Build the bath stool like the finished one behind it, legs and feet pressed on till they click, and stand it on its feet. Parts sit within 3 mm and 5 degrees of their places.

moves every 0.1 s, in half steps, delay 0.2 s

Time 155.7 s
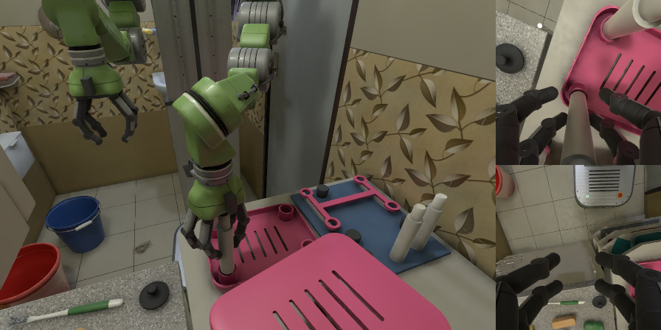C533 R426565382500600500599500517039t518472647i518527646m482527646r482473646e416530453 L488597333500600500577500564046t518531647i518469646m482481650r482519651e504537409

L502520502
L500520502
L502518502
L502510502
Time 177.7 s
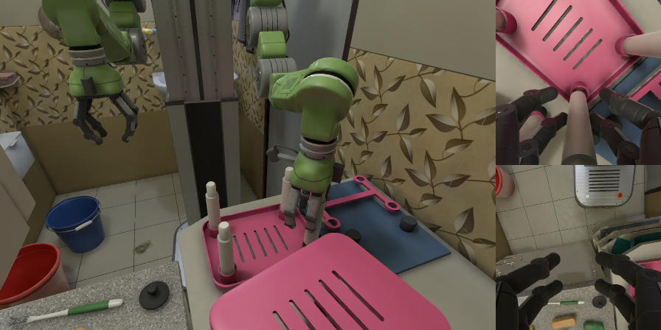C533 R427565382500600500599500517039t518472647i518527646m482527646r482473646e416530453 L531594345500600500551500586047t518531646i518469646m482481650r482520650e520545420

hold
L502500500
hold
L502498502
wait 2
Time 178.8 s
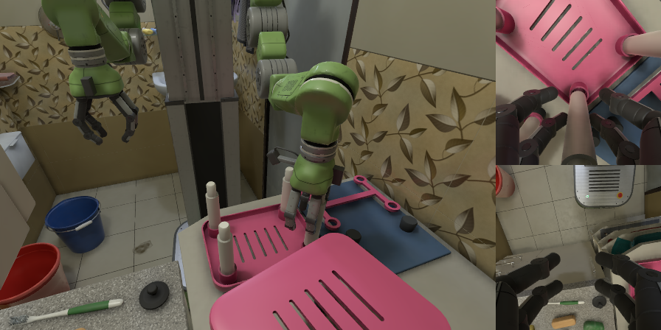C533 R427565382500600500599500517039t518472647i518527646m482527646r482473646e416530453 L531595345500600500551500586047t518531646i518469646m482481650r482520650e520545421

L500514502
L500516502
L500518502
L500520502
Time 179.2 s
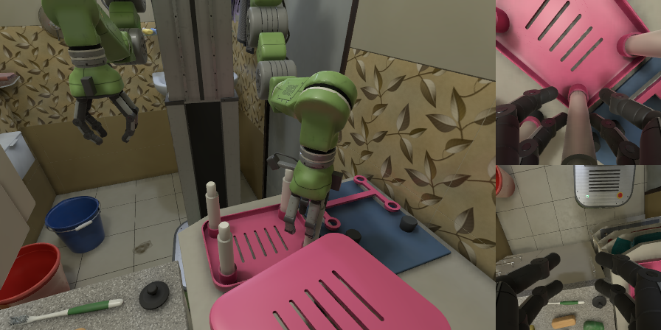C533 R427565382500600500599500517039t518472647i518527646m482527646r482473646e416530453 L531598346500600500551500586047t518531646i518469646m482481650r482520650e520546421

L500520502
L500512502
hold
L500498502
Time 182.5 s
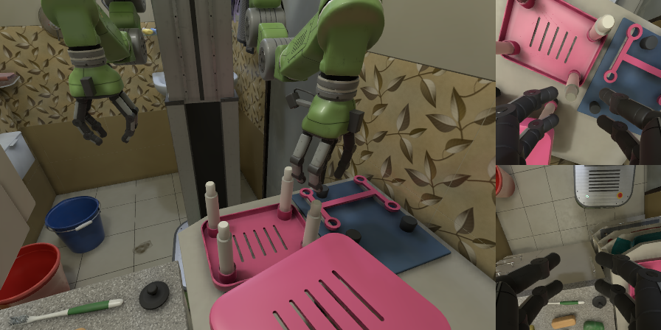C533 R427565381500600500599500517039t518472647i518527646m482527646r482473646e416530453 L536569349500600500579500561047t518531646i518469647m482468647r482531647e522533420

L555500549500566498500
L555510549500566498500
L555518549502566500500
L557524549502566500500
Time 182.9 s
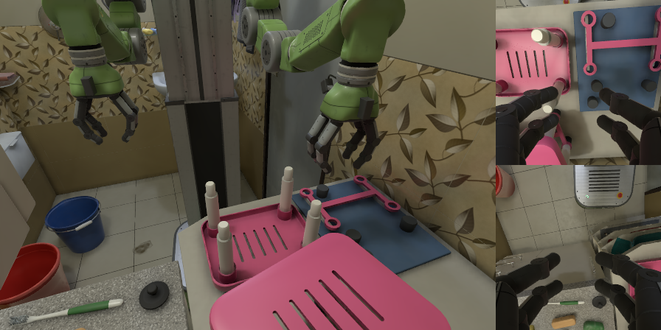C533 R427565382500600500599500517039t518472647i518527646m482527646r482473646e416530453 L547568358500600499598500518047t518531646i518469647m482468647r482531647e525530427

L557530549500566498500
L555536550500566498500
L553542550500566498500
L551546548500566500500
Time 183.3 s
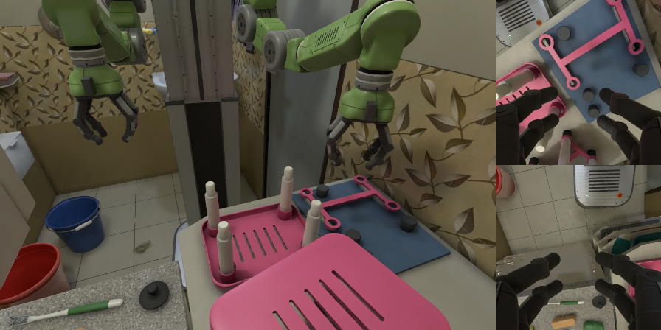C533 R427565382500600500599500517039t518472647i518527646m482527646r482473646e416530453 L559574368500600500595500470047t518531646i518469647m482468647r482531647e527530435

L548548545500566500500
L544550544500562498500
L540550541498558498500
L537548537498552498500
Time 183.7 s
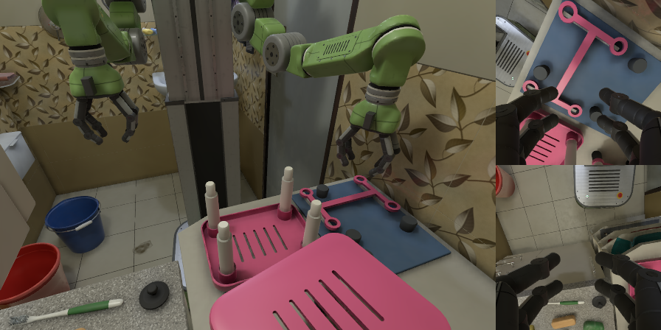C533 R427565382500600500599500517039t518472647i518527646m482527646r482473646e416530453 L570584378499600500571500429047t518531646i518469647m482468647r482531647e528533441

L532546533500544500500
L525538526500536500500
L518530520500526498500
L510516512498514498500
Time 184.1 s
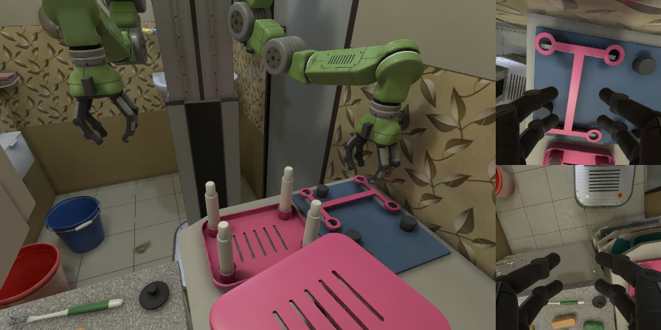C533 R427565382500600500599500517039t518472647i518527646m482527646r482473646e416530453 L577594385499600500542500409047t518531646i518469647m482468647r482531647e528536444

Le500472502
hold
L498498502500500500500
hold
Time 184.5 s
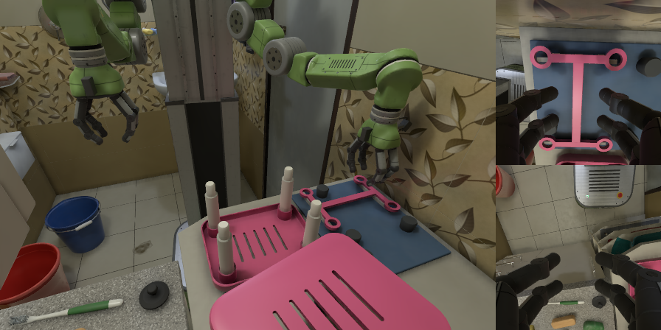C533 R427565382500600500599500517039t518472647i518527646m482527646r482473646e416530453 L579597387500600499533499406047t518531646i518469647m482468647r482531647e529536445

L498502502t500497500i500503500m500503500r500497500
L498520502t500495500i500505500m500505500r500495500
L498538502502502500500t500495500i500505500m500505500r500495500
L500540502t500497499i500505499m500506499r500495499
L500532500t500487496i500520494m500520494r500480494
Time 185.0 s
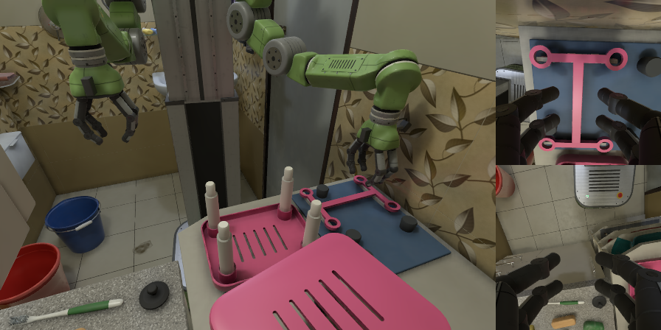C533 R427565382500600500599500517039t518472647i518527646m482527646r482473646e416530453 L579599387500600499533500406042t518528646i518471647m482471647r482529647e529536445

L498534502t500497500i500505499m500505499r500495499
L498540502t500503501i500496501m500496501r500504501
L500540502t500506502i500491503
L500534502r500506502
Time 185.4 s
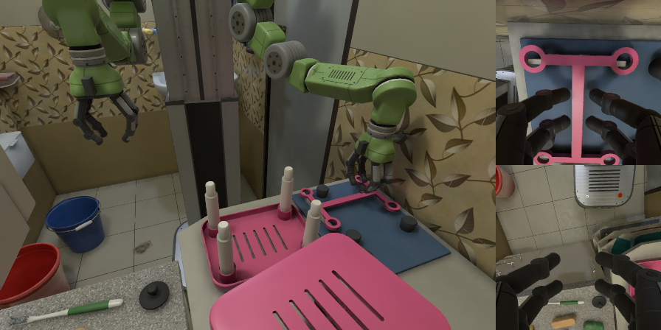C533 R427565382500600500599500517039t518472647i518527646m482527646r482473646e416530453 L579607387499600501532501405019t518519644i518484644m482484644r482516644e529539445

L500524502i500498501
L498516502
hold
hold
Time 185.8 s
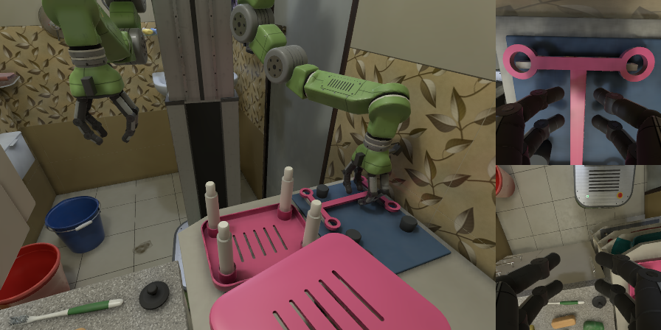C533 R427565382500600500599500517039t518472647i518527646m482527646r482473646e416530453 L579614387499600501532501405033t518525646i518476646m482476646r482525647e529541444

L500498502
Le500478500
Le500478500
hold
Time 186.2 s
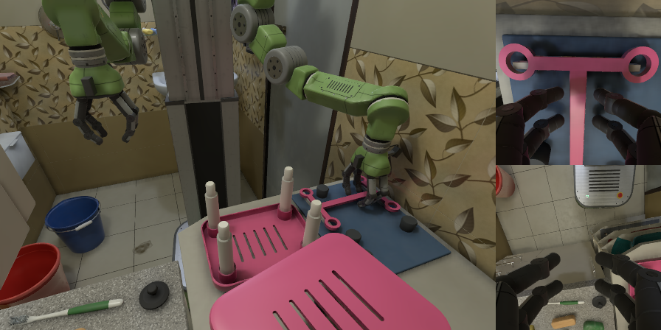C533 R427565382500600500599500517039t518472647i518527646m482527646r482473646e416530453 L579615387499600500532501405034t518525646i518475647m482475646r482525647e529542444

hold
Lt500498500i500503500m500502500r500497500
Lt500492500i500509500m500507500r500491500
Lt500489501i500512500m500511501r500488500
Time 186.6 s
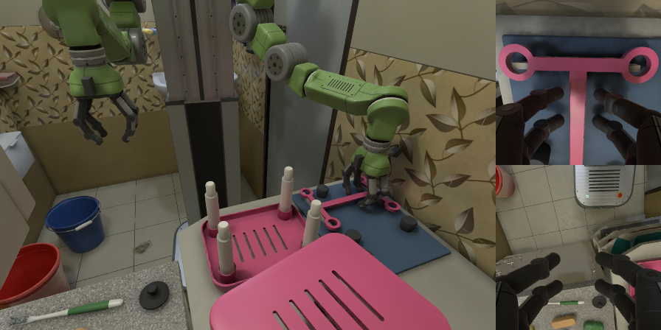C533 R427565382500600500599500517039t518472647i518527646m482527646r482473646e416530453 L579616387499600500532500405034t518525646i518475647m482475646r482525647e529540444

Lt500497499i500506498m500505499r500494498
Lt500483493i500525489m500525490r500475489
Lt500499500i500501500m500504500r500499500
Lt500490497i500513495m500514495r500486495
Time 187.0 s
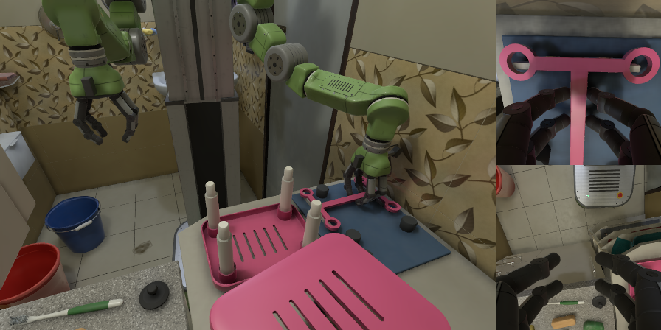C533 R427565382500600500599500517039t518472647i518527646m482527646r482473646e416530453 L579616387499600500532500405016t518516647i518484647m482483647r482516647e529540444

Lt500476488i500532482m500532482r500467482
Lt500465477i500546465m500546465r500453464
Lt500469480i500543469m500543469r500457469
Lt500471483i500542472m500541472r500459472
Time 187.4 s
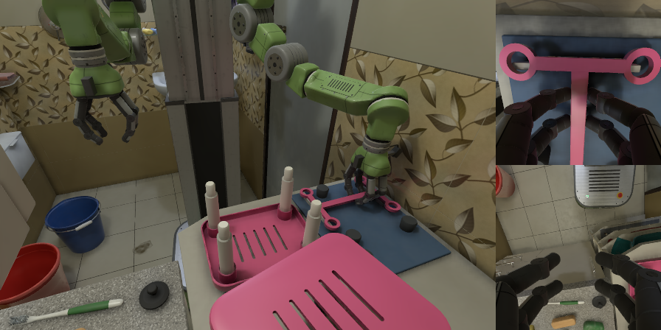C533 R427565382500600500599500517039t518472647i518527646m482527646r482473646e416530453 L579616387499600500532500405012t518514646i518486646m482486646r482514646e529540444

Li500541472r500460473
Li500542471
hold
hold
L498498502
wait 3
L494464499
L491430496
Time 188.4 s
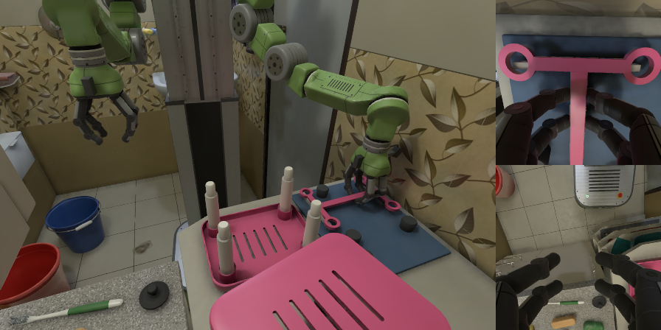C533 R427565382500600500599500517039t518472647i518527646m482527646r482473646e416530453 L579616387499600500532501405011t518513645i518486645m482486646r482513645e529540444

L486408491
L480402488
L473396482
L466396478
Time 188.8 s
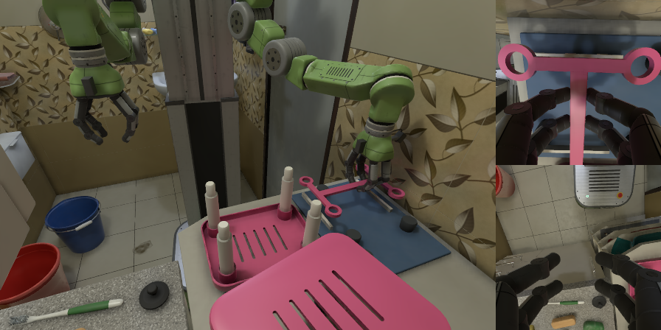C533 R427565382500600500599500517039t518472647i518527646m482527646r482473646e416530453 L577602385500600500532500405011t518513645i518486645m482486646r482513645e528536445

L456400474e494472491
L445408470e493480486
L432422465e492486482
L420436461500502502500e488484481
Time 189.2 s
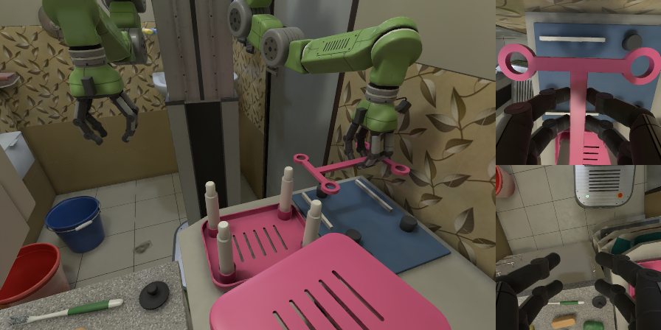C533 R427565382500600500599500517039t518472647i518527646m482527646r482473646e416530453 L569581380500600500532500405011t518513645i518486645m482486646r482513645e527530444

L409452456e484484478
L402466453502502500500
L399484454
L399498454500502502500
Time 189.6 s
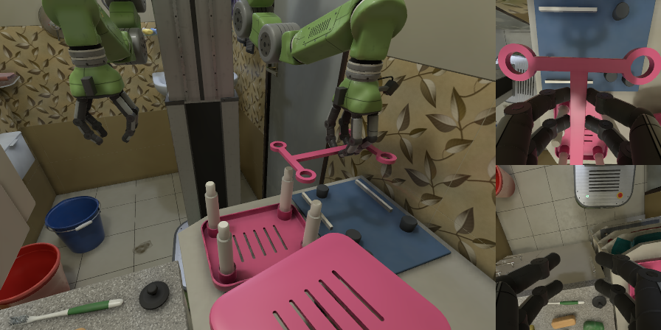C533 R427565382500600500599500517039t518472647i518527646m482527646r482473646e416530453 L552569371500600500531500405011t518513645i518486645m482486646r482513645e524527440

L403510457t500472484i500541472
L410518460500502502500
L421526467
L432534471
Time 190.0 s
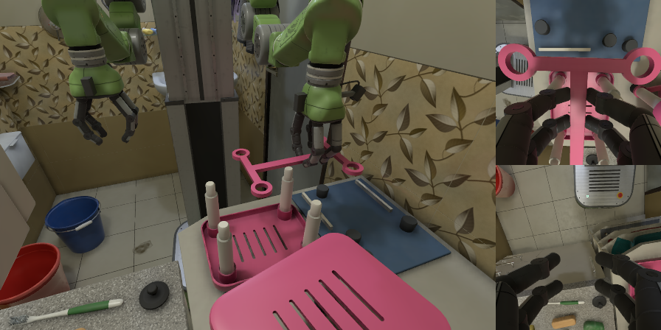C533 R427565382500600500599500517039t518472647i518527646m482527646r482473646e416530453 L532569361500600501530501405011t518513645i518486645m482486646r482513645e520527435

L449536479
L466534487498502502500
L485520495
L496506501
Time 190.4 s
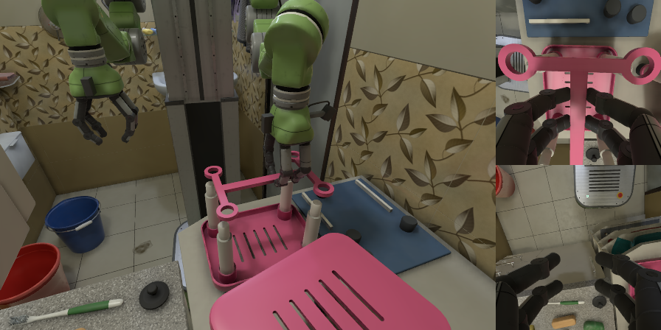C533 R427565382500600500599500517039t518472647i518527646m482527646r482473646e416530453 L519576355500600501529501404011t518513645i518486645m482486646r482513645e516531430

hold
hold
hold
hold
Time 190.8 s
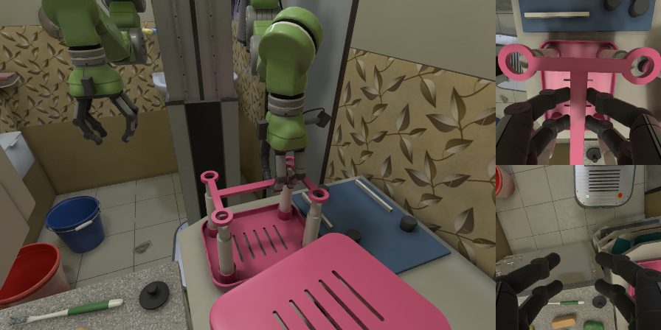C533 R427565382500600500599500517039t518472647i518527646m482527646r482473646e416530453 L518578355500600501529501404011t518513645i518486645m482486646r482513645e515533429

L500500500
L502500500
Le500494500
hold
hold
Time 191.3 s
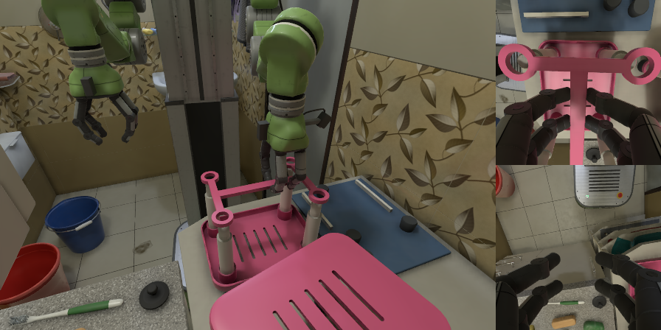C533 R427565382500600500599500517039t518472647i518527646m482527646r482473646e416530453 L518579354500600501529501404011t518513645i518486645m482486646r482513645e516533429

hold
L499508504500498502500
L497516503
L497516503502498502500
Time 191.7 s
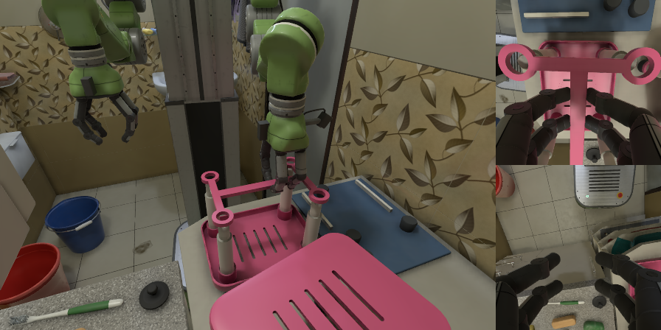C533 R427565382500600500599500517039t518472647i518527646m482527646r482473646e416530453 L518579354499600501529501404011t518513645i518486645m482486646r482513645e516532429

L500512502
L500512502
L500516502
L499520504
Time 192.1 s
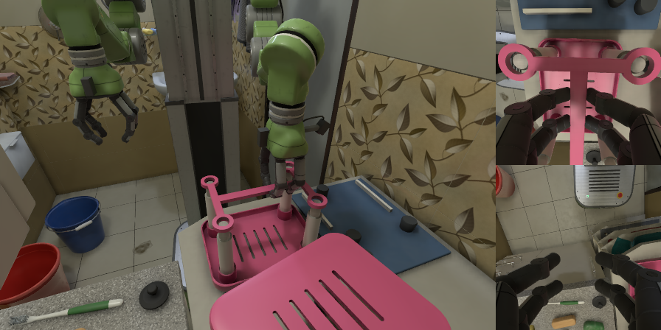C533 R427565382500600500599500517039t518472647i518527646m482527646r482473646e416530453 L517582355498600501530502405011t518513645i518486645m482486646r482513645e516534430

L500520502
L500518502
L500516502
L502512502
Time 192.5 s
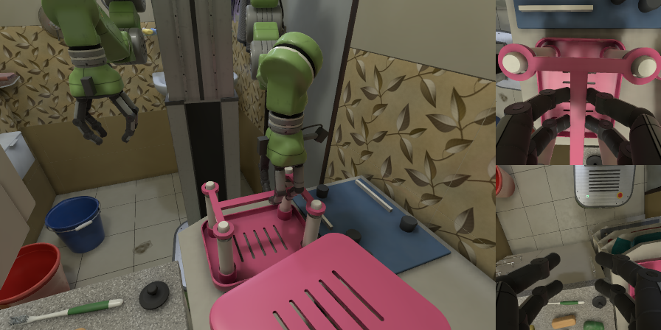C533 R427565382500600500599500517039t518472647i518527646m482527646r482473646e416530453 L517587355498600502530502405011t518513645i518486645m482486646r482513645e516536430

L502508502
L500504502
hold
L500498502
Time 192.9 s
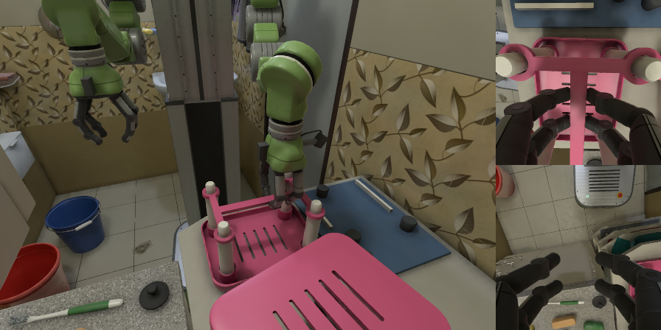C533 R427565382500600500599500517039t518472647i518527646m482527646r482473646e416530453 L517589355498600501530502405011t518513645i518486645m482486646r482513645e516537430

hold
Lt500479490i500533481m500533481r500468482
Lt500493497i500513495m500513495r500488495
Lt500501500i500500501m500500501r500500501
Li500499500m500499500r500501500
Lt500501499i500498499m500499499r500501499
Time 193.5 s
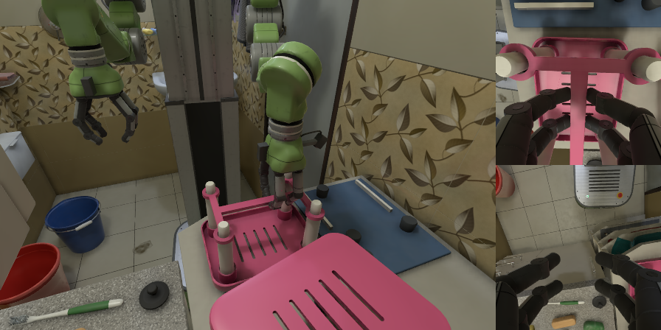C533 R427565382500600500599500517039t518472647i518527646m482527646r482473646e416530453 L517589355498600501530502405012t518514646i518486646m482486646r482514646e516537430

Lt500501499i500498499m500498499r500501499
Lt500505500i500494500m500494500r500506500
Lt500508501i500492501m500491501r500509501
Lm500493501
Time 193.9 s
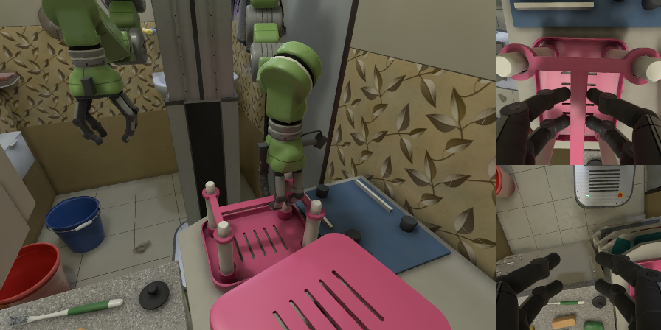C533 R427565382500600500599500517039t518472647i518527646m482527646r482473646e416530453 L517589355498600501530502405018t518517645i518483646m482483646r482517646e516537430

hold
Lm500499500
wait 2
L499476504500492500500t500506500i500494500m500494500r500506500
L501452506500484500500t500508500i500492500m500493500r500507500
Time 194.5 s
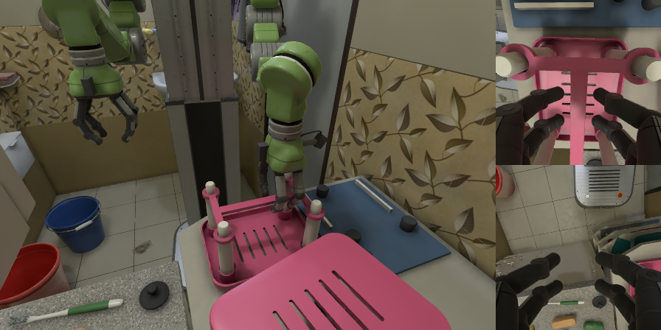C533 R427565382500600500599500517039t518472647i518527646m482527646r482473646e416530453 L517589355498600501530502405033t518524646i518476646m482475647r482525647e516537430

L514442509498476498500m500494500
L532448515500472498500i500497500
L549458519500470500500
L563472520500468500500
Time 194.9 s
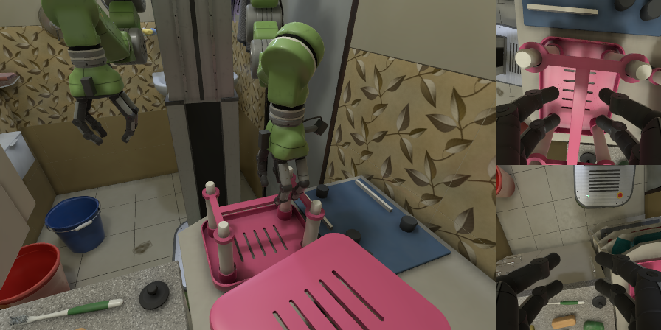C533 R427565382500600500599500517039t518472647i518527646m482527646r482473646e416530453 L518582356498600501539501408047t518531646i518469647m482469647r482531647e516535431

L574490518500466498500
L581506513500464498500
L582526507500464498500
L582542499500466498500
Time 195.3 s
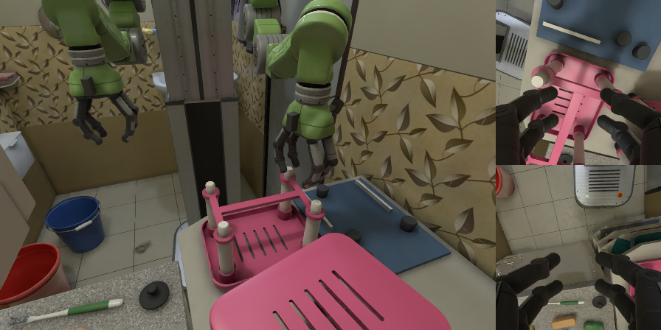C533 R427565382500600500599500517039t518472647i518527646m482527646r482473646e416530453 L531576359499600500560501420048t518532646i518468647m482468647r482532647e519533433

L579556494500468498500
L574562489498470498500
L566566485498474498500
L559564484498478498500
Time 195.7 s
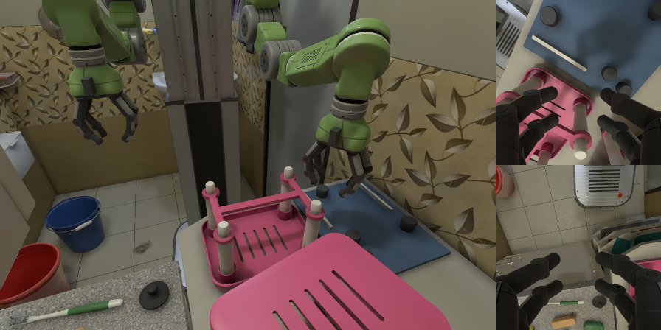C533 R427565382500600500599500517039t518472647i518527646m482527646r482473646e416530453 L548584359499600501578501437048t518532646i518468647m482468647r482532647e525537431

L548556486498480498500
L535544487498486498500
L518526492498492500500
hold
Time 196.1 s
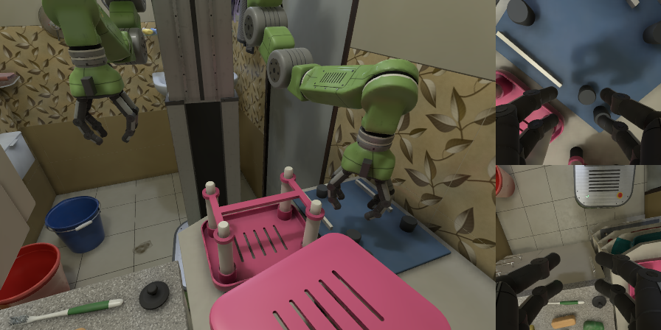C533 R427565382500600500599500517039t518472647i518527646m482527646r482473646e416530453 L561597356500600501588501452048t518532646i518468647m482468647r482532647e530540426

hold
hold
hold
L500498502
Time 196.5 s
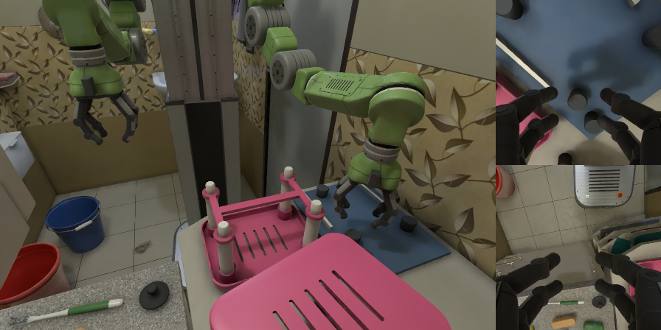C533 R427565382500600500599500517039t518472647i518527646m482527646r482473646e416530453 L564601355500600500589500455048t518532646i518468647m482468647r482532647e531541425

hold
L498498502
hold
hold
hold
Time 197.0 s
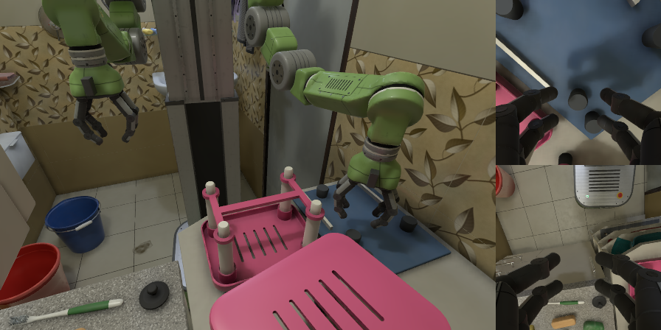C533 R427565382500600500599500517039t518472647i518527646m482527646r482473646e416530453 L563601355500600500589500455048t518532646i518468647m482468647r482532647e531541425

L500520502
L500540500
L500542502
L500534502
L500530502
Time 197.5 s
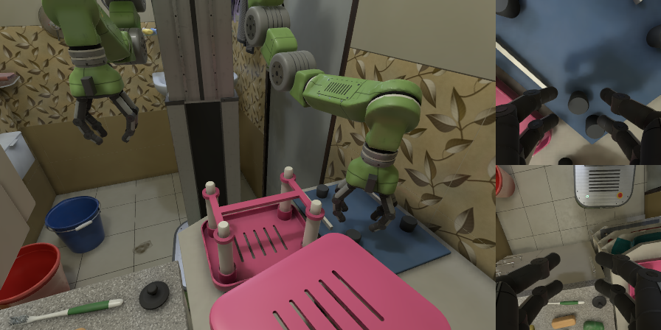C533 R427565382500600500599500517039t518472647i518527646m482527646r482473646e416530453 L563605355500600500589500455048t518532646i518468647m482468647r482532647e531542425

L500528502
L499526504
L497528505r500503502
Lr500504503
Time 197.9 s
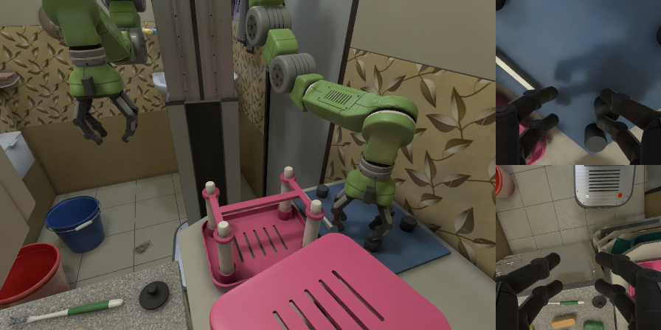C533 R427565382500600500599500517039t518472647i518527646m482527646r482473646e416530453 L564611354500600499589499455048t518532646i518468647m482468647r482530645e531543425

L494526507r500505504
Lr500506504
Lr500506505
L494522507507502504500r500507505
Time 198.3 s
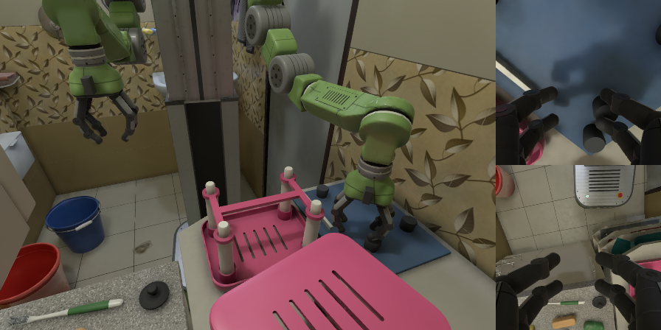C533 R426565382500600499599500517039t518472647i518527646m482527646r482473646e416530453 L564611354502600497589497455048t518532646i518468647m482468647r482529644e531544425

L494508507r500508506
L494492507r500509505
L497470503r500508504
L500452502r500507502
